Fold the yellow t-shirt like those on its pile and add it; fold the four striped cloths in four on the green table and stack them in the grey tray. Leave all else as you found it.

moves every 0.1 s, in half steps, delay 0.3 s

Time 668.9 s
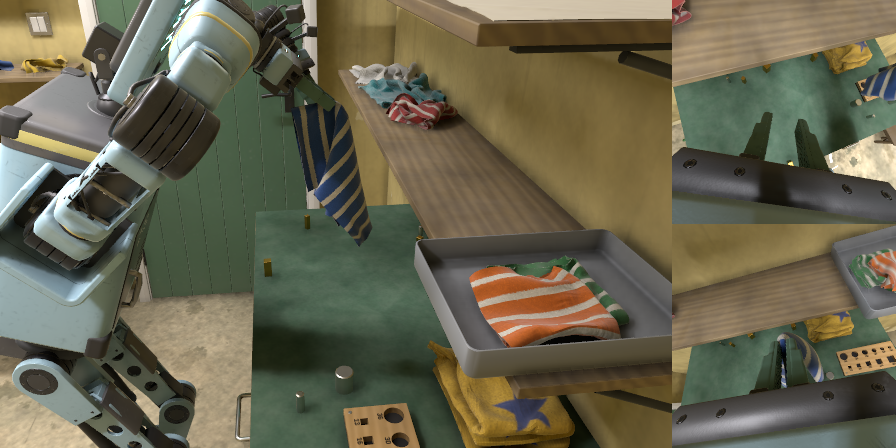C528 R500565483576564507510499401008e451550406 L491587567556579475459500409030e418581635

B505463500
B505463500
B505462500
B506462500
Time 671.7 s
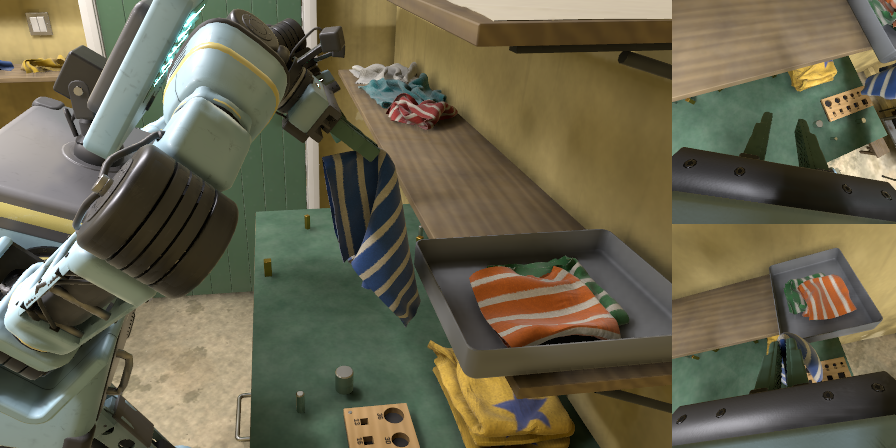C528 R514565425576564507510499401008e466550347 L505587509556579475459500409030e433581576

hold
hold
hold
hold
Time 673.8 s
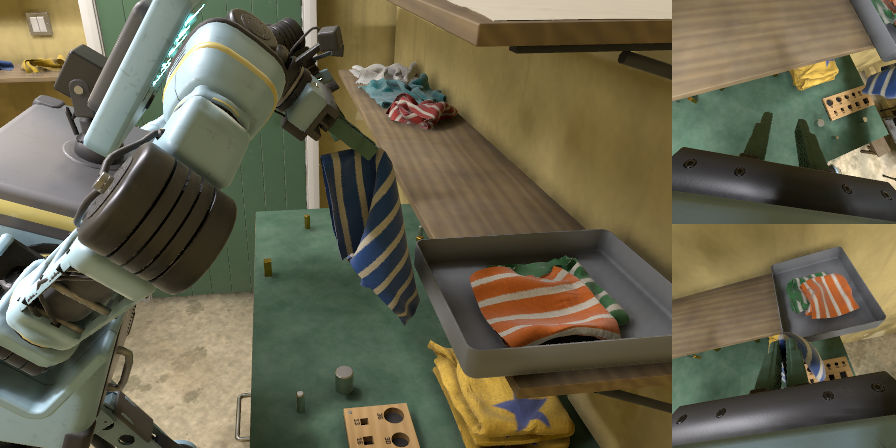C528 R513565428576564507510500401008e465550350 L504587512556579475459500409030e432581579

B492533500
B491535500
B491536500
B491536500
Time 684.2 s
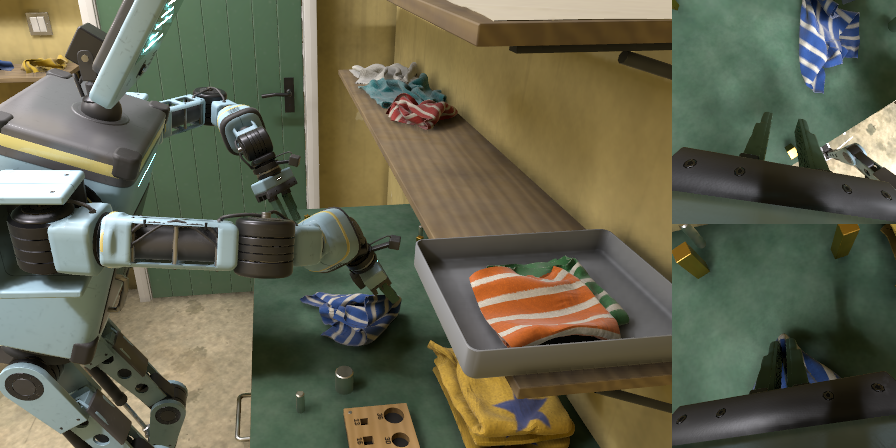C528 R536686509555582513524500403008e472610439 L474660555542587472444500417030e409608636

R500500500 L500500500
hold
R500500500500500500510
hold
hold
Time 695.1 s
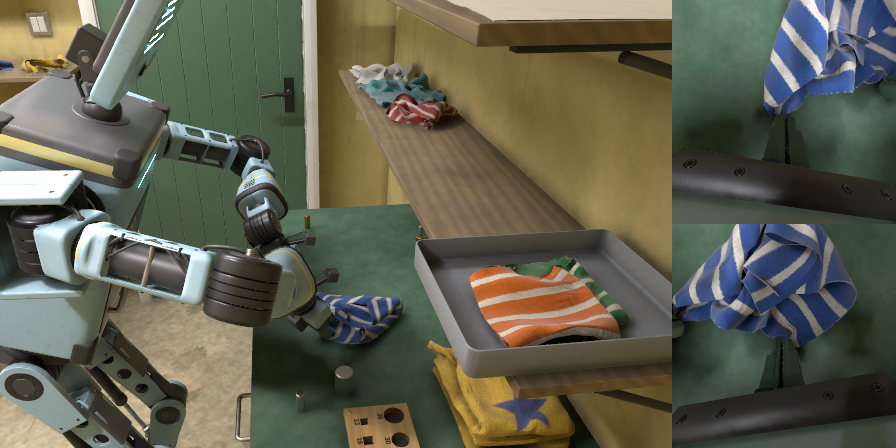C528 R497697490537588529567496426002e468609408 L484696524547588494479504402002e441633601

R495452487500494504500e494456483 L499454508498512504500
R496450485500494504500e492452483 L499452508500512504500
R496450485500494504500e488456479 L499452508500512504500
R498450484500494504500e486460478 L501450510500512504500
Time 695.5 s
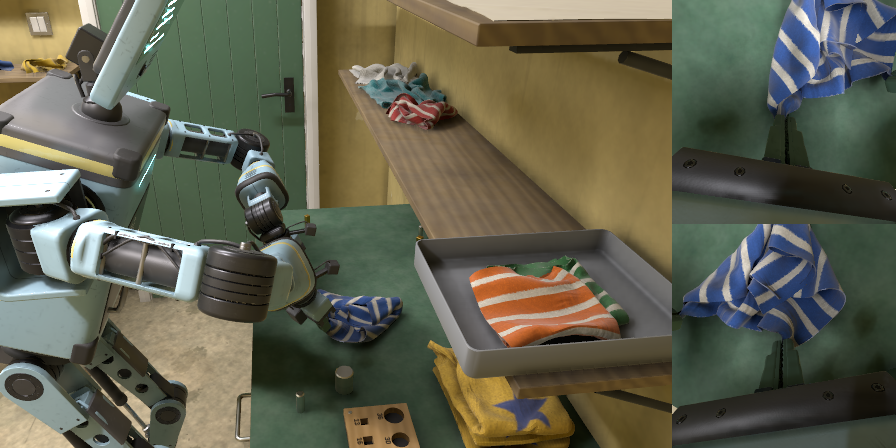C528 R496690488534589531569498428002e467604405 L484690525545589489473502404002e440629605

R498450484498494504500e486462478 L499450512500514504500
R496450483e486464480 L499452512500514504500
R496450483498496502500e484464480 L501452512502512502500
R498450484498494502500 L503448512502512502500
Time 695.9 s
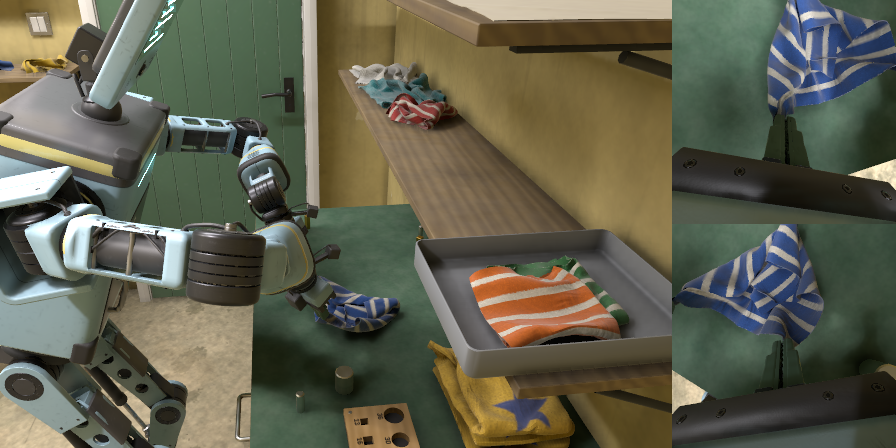C528 R495679485530590532572500431002e465594400 L484679527541590485465500406002e440622609

R496450483498494504500 L501448512502512504500
R496452483498494504500 L499450510502512504500e494464513
R496448485498496502500 L499448510502512502500e495462511
R494450485496496502500 L499448510502512502500
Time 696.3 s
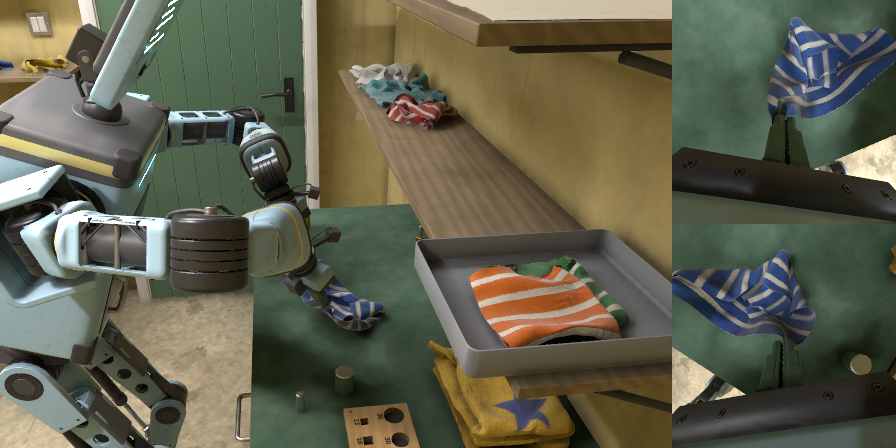C528 R494667481528591532575500434002e461586396 L484668530538591482456500410002e438614613

R493450487496496502500 L499448510502510502500
R495448489498496502500 L497450510502508502500
R493448487 L497450508502508502500
R491450487498498502500e481472490 L495448508502508504500
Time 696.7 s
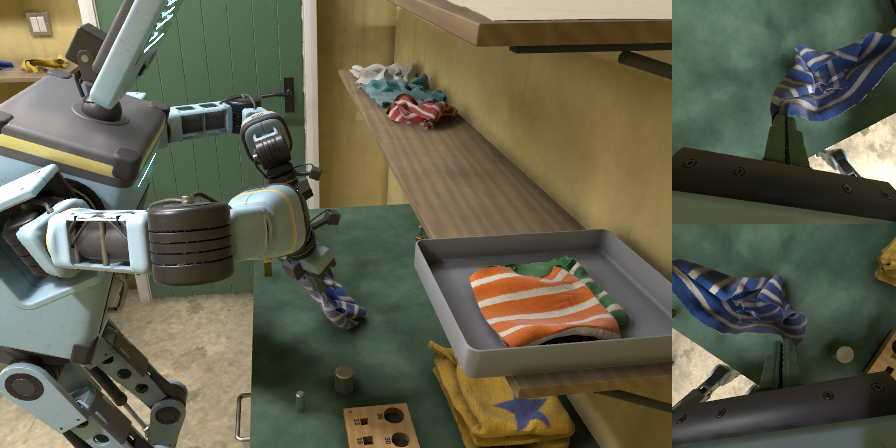C528 R493656478525592530577500437002e457580392 L483656532534592480448500415002e437607615

R491450489498496502500e483472494 L493448507502508504500
R491450491498496502500e483480490 L491450507502508502500
R489450489498498502500 L491450507502506502500
R485448488498498502500 L491448505502508502500
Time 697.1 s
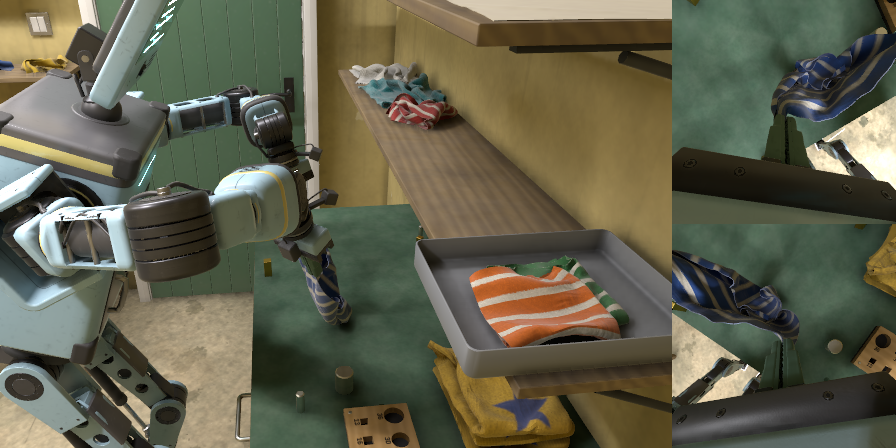C528 R491645475523593530579500438002e453575388 L482645534531593479443500418002e436601617

R483450490498496502500 L489448505502508502500
R481452492498496502500 L485452504502508502500e494472503
R477454491 L482454502500508500500e492472503
R471456493498496500500 L474456501500506500500
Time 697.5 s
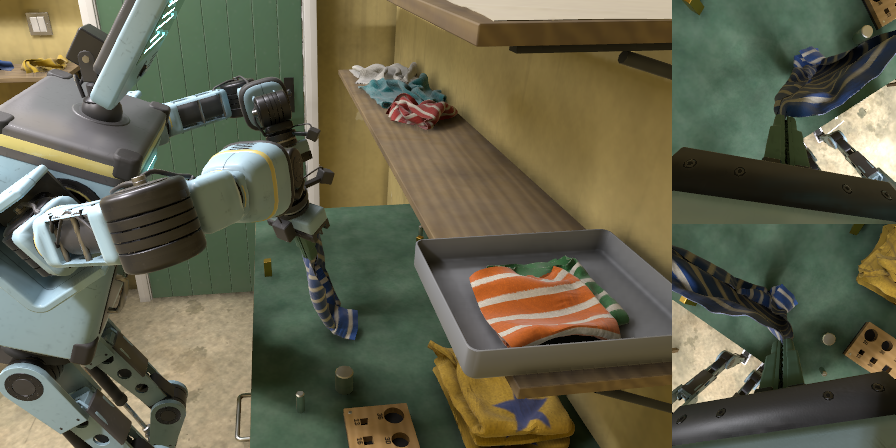C528 R489633473521593529580500440002e449571386 L480633535528594478438500422002e435596617

R467460492 L468460500500506500500
R471468493500498500500 L470468499500506500500
R474476495500498502500 L474474499
R480482498500498502500 L480480500500504502500
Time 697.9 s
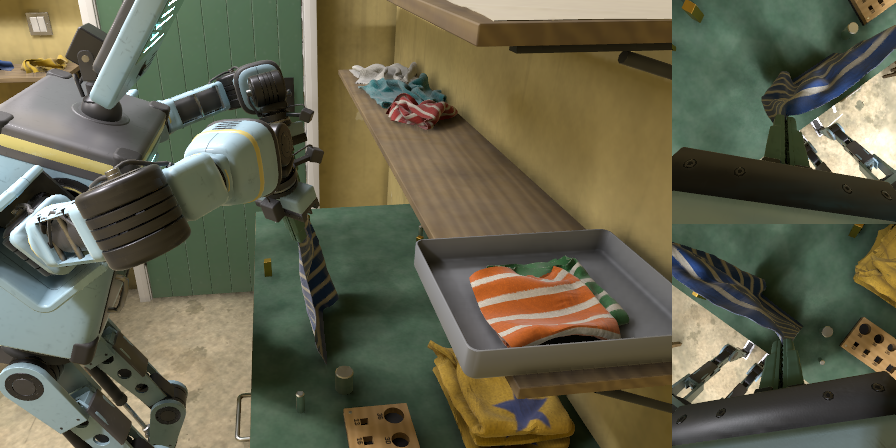C528 R483623471520594528582500442002e445567383 L476623536526594477434500425002e434590618

R486486498500498500500 L486488498
R492494499 L492494499
hold
R500500500
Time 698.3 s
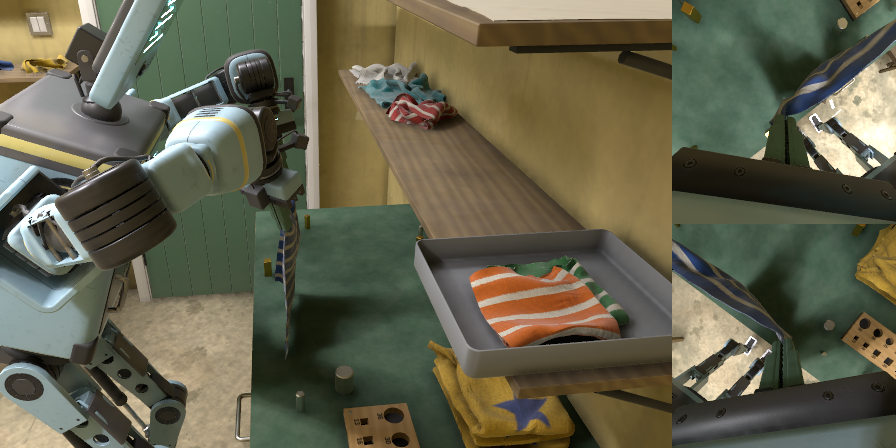C528 R477617470519594528582500443002e442566381 L470617536525594476431500427002e432587619

hold
hold
hold
hold
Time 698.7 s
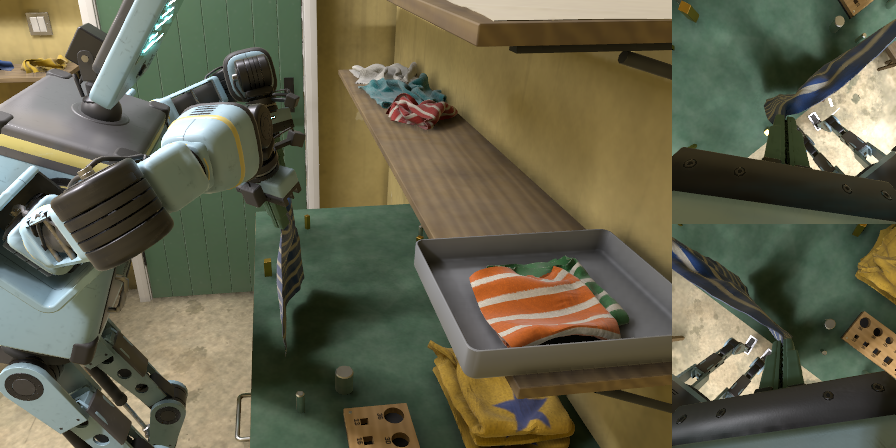C528 R476616470519594529583500444002e441566381 L469616536525594476431500428002e432587619

hold
hold
R500502500 L500504500
R502506498 L502506502500502498500
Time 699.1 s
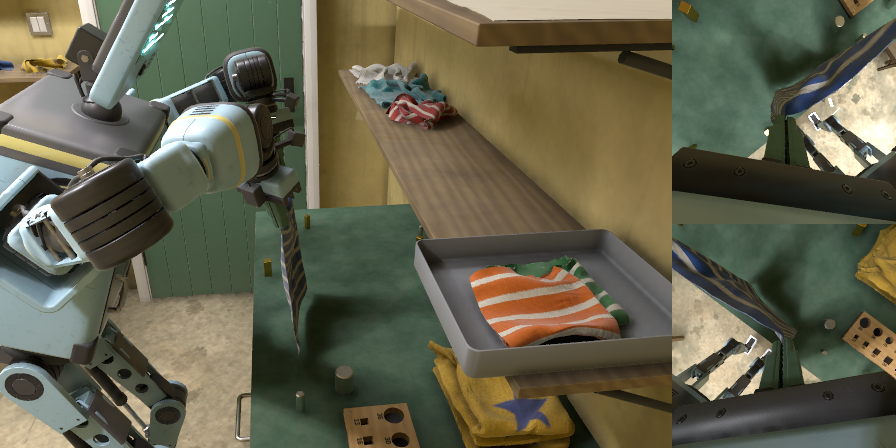C528 R476616470519594529583500444002e441566381 L469616536525594476431500428002e432587619

R504510498 L504510504
R504512498 L503512506500502500500
R504514496500498500500 L503516506500504500500
R504516496 L505518509500504500500
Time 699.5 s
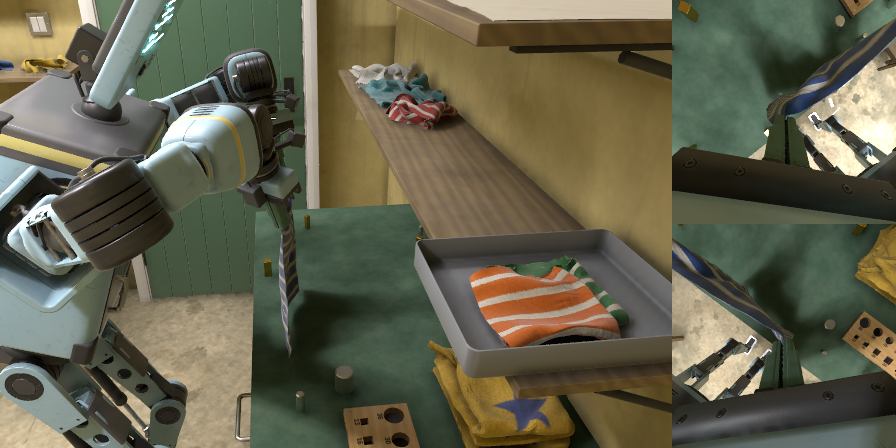C528 R477617469519594529583500444002e441566381 L469617536525594476431500428002e432587619

R504516496 L505516507
R504512496 L505514507500502500500
R504508498 L503510506
R502506498 L502506504500502500500
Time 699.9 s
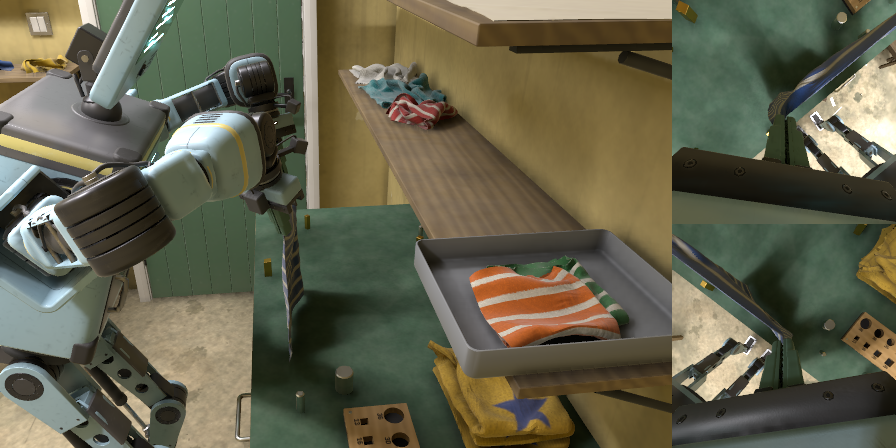C528 R478620469519594529583500444002e442568380 L470620537525594476429500429002e431590620

L500504502
R500502498 L500502502
hold
hold
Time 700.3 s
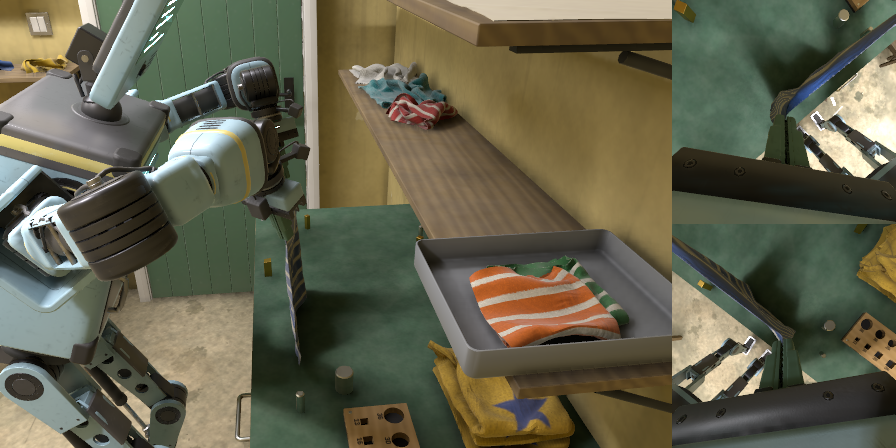C528 R478622469519594529583500445002e442569380 L471622538524594475428500430002e430591621

hold
hold
hold
hold
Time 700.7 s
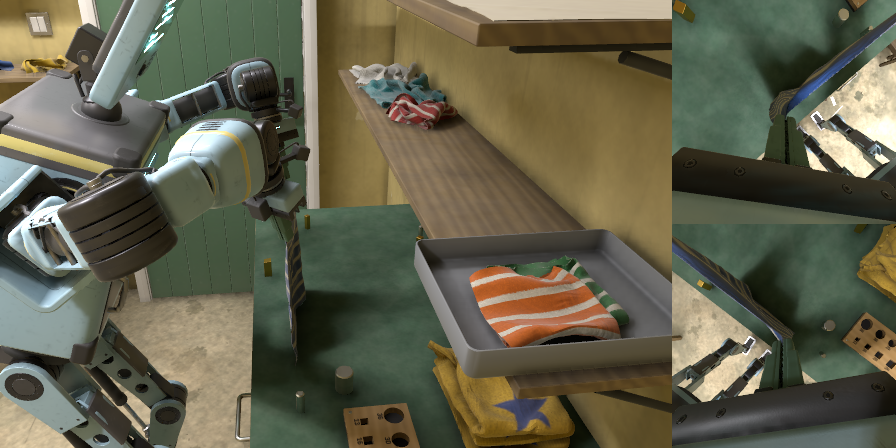C528 R478622469519594529583500444002e443569380 L471623538524594475428500431002e430592622

hold
hold
hold
hold
hold
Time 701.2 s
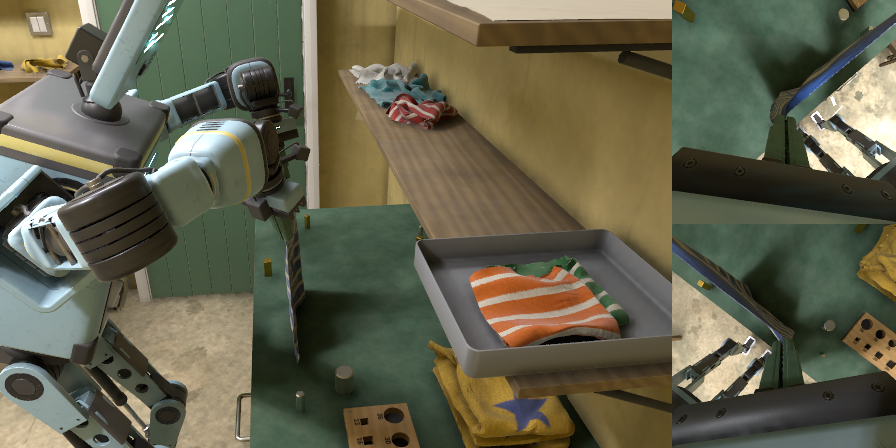C528 R478622469519594529583500444002e443569380 L471623538524594475428500431002e430592622

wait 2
R506500501 L506502501
R514502502 L514504502502498500500
R522506504498502500500 L522506502
R528508505 L528510501
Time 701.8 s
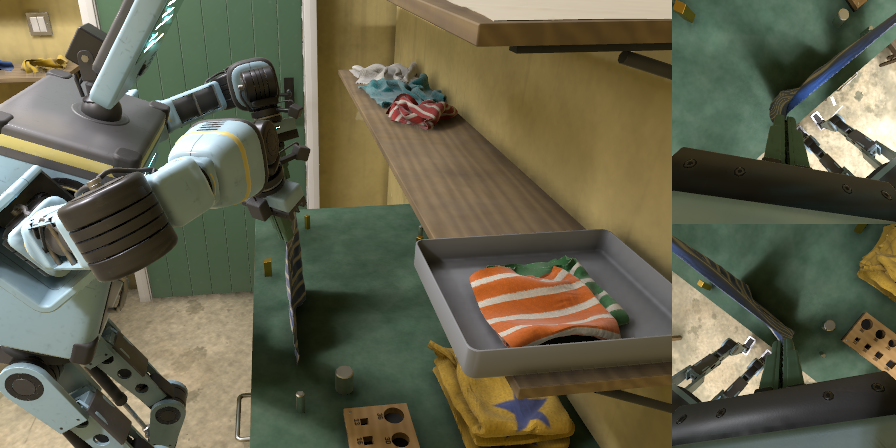C528 R479622469519594529583500444002e443569380 L471623538524594475428500431002e430592622

R536514506500502500500 L536516504500498500500
R540520504502502498500 L540520504498496498500
R540524504502502496500 L540524504e504510498
R536528504504502496500 L536528504496498496500e502510498
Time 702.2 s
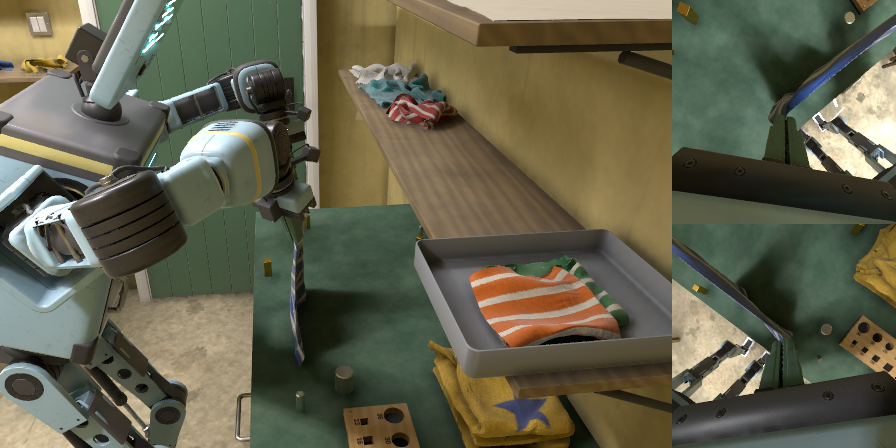C528 R484623470519594528583500444002e445569382 L476625539524594476429500430002e432592620

R534530502504502496500 L534530504496498496500
R534532502504502496500 L534532506496498496500
R534534504504500496500 L534534506496498496500
R534532504504500496500 L532534504496498496500
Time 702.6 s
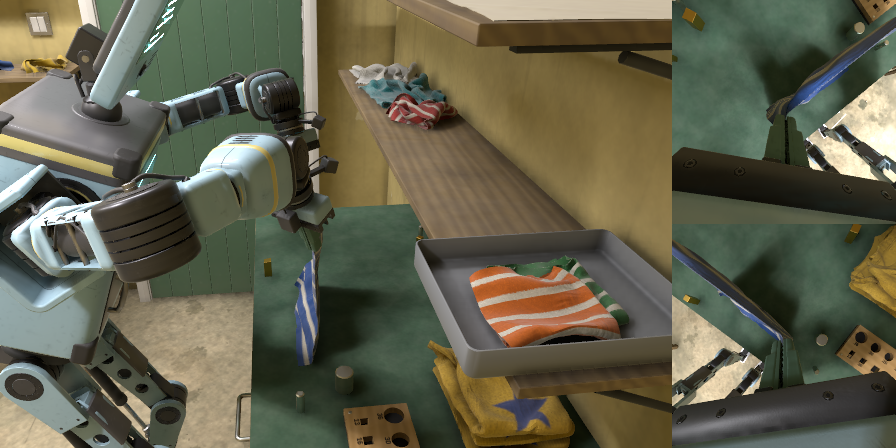C528 R492629471521593530582500442002e448572384 L485630540527593474430500428002e433595619

R530532503 L530534503498498498500
R530534501502502496500 L532534504498498498500
R530536503 L532536504498498498500
R532534504504502498500e513514510 L530534505498498496500
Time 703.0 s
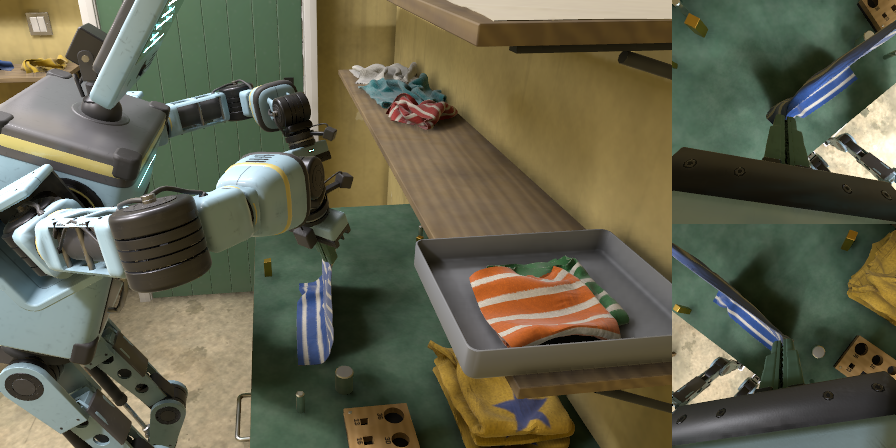C528 R500637471523591533581500442002e451577385 L492638540530591472431500427002e434600619

R532534504504500498500e511510507 L530534505496498496500
R530534501502500496500e513516510 L530534503e500514500
R530534501502502496500 L530536503498498498500e507514491
R532532504 L532532504498498496500
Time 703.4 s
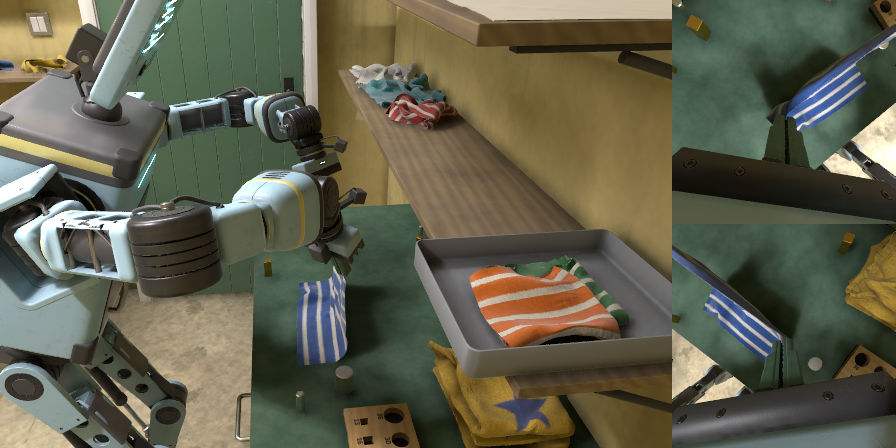C528 R506644472525590535581500441002e454580387 L499645541532590471433500426002e435604618

R532536504502500498500 L532536504498498498500
R534532504502500496500 L534534506498498498500
R532532502502502496500 L532534506498498496500
R532534502504502498500 L530534505496498496500
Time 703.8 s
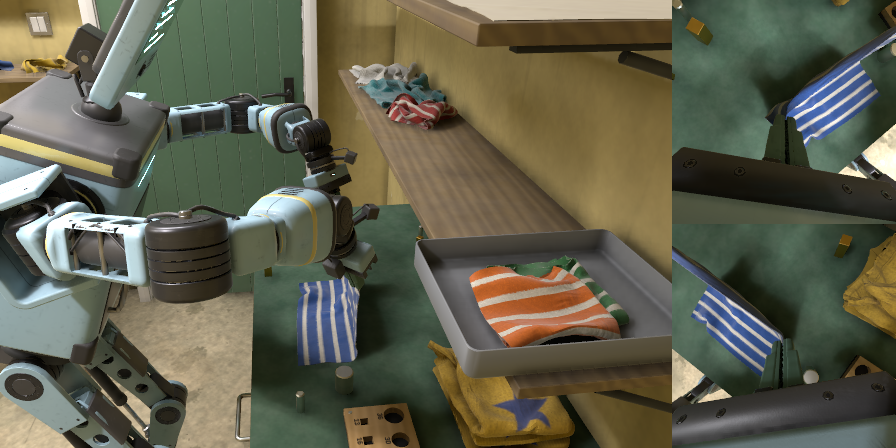C528 R513652473527589536580500440002e457584390 L506653542534589470433500425002e436608617

R532534504504500498500 L532532504
R532534504502500496500 L532534504498498498500
R532534502502502496500 L532534506496498496500
R530534501504502496500 L530536505497498494500
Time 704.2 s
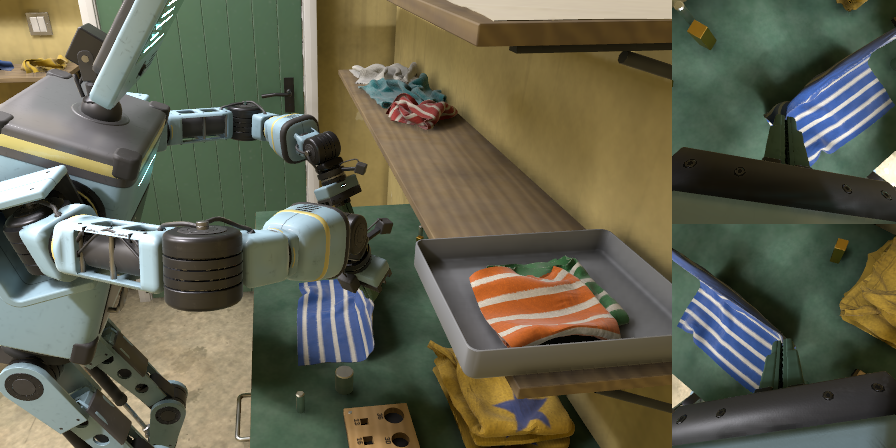C528 R520660474529588538580500440002e460590392 L513661543536588468434500425002e437612614

R530532503504502496500 L530534503497496494500
R532532502505502494500 L532532504496496496500
R536528502507502495500 L538528506496496496500
R540522504507502495500 L540524504495496493500
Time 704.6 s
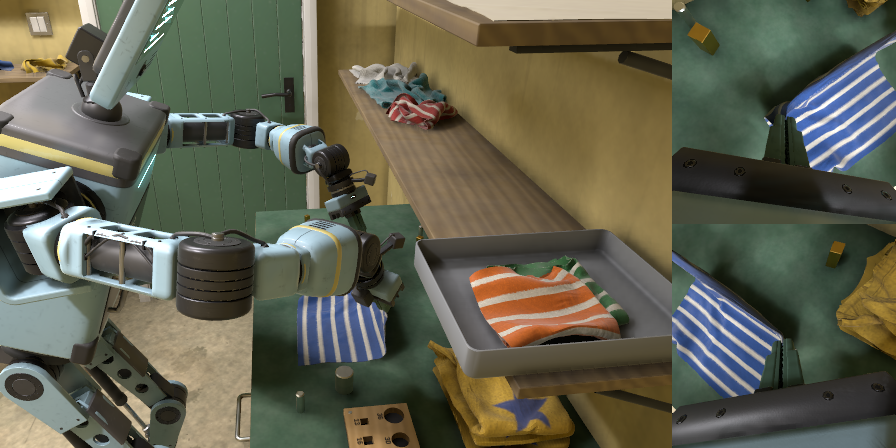C528 R527667474531586541579500439002e463595395 L520668544539586467435500424002e439617612

R538516504505502494500 L538514504
R534510502504502496500e508512517 L532508506496498496500
R524504501 L524504505496498496500
R518502500502500496500 L516504502498498496500
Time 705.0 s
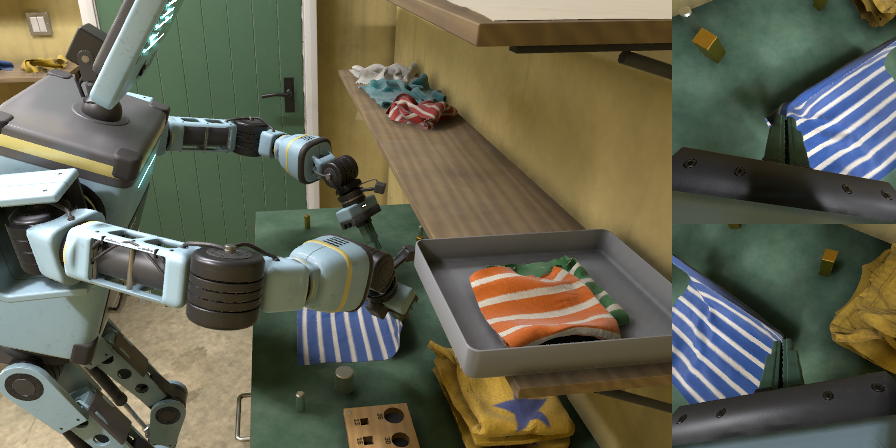C528 R535673475535583544578500438002e465602399 L528674544544583465438500422002e441621608

hold
L502500502
L500500502
R500500500
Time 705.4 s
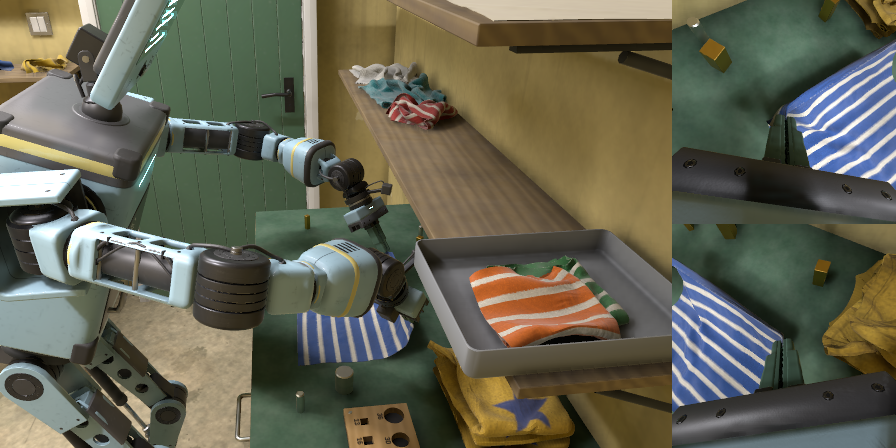C528 R540674476537581546578500438002e466604402 L533675545546581464438500421002e442623605

hold
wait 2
R492498499 L494498499
R484498498498500502500 L488498499502502502500
R476496497498500504500 L478496498
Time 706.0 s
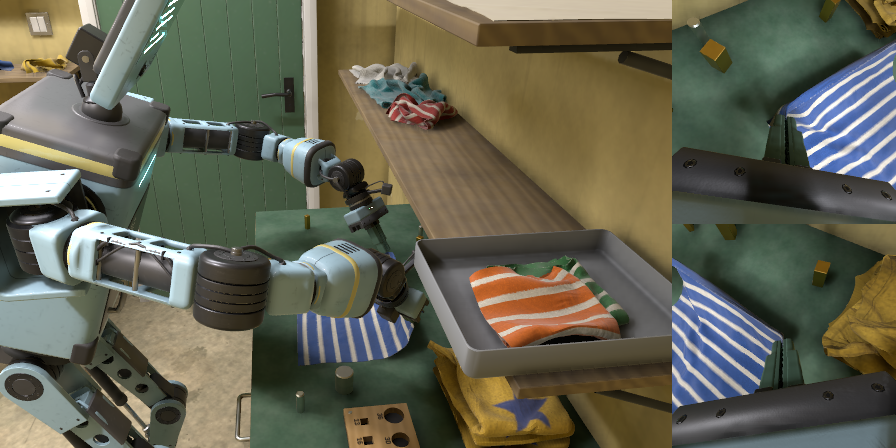C528 R540674476537581546578500438002e466604402 L533675545546581464438500421002e442623605

R468496496498498504500 L472496495502504502500
R460498498496496504500 L464498494504504504500e490488517
R452498497496496504500 L456498493503506506500
R448500496495494506500 L455500493503508506500
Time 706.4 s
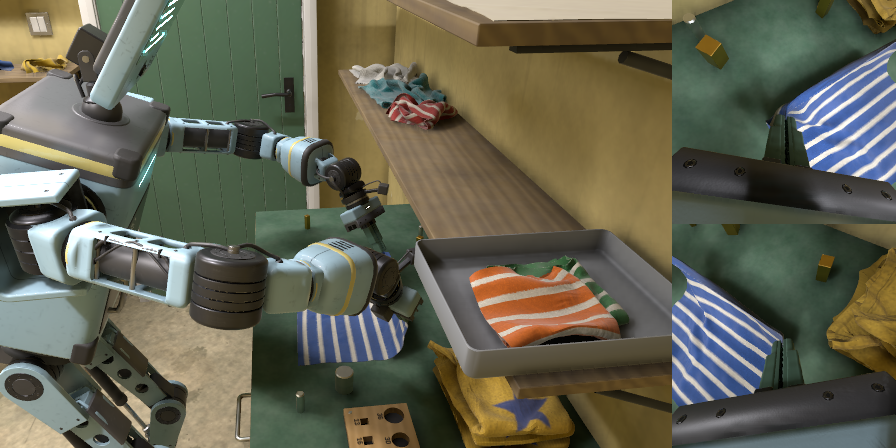C528 R536674475536582545578500438002e465603400 L529675544545582464437500422002e441622607

R448504496493492505500 L452504495505508507500
R450506496493490505500 L454506495505508507500
R450510496493490505500 L454508495505508507500
R448512496493490505500e493490489 L454512495505508507500
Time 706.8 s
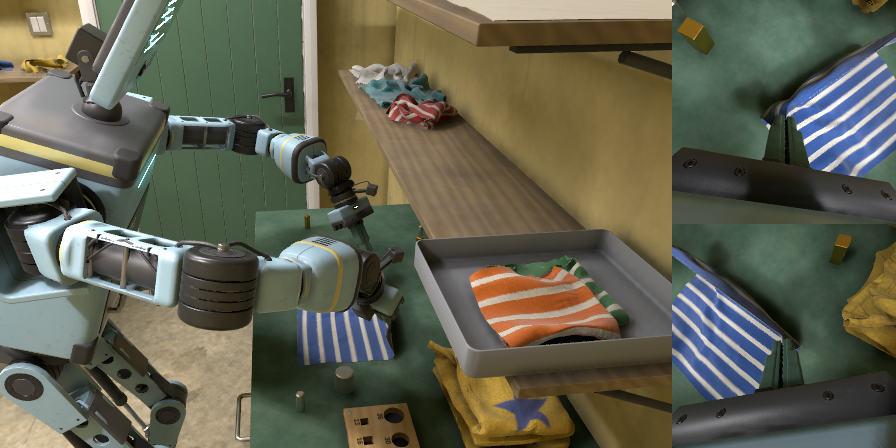C528 R526674475531585543581500441002e463600396 L520675543540585465434500425002e439621611

R450512496493488505500e495488493 L454512495505510507500
R452514497491486505500e495494491 L454514495505510507500
R450518496491486505500e495500491 L455516493507510507500
R452522495494486503500e495502491 L456520495507510507500
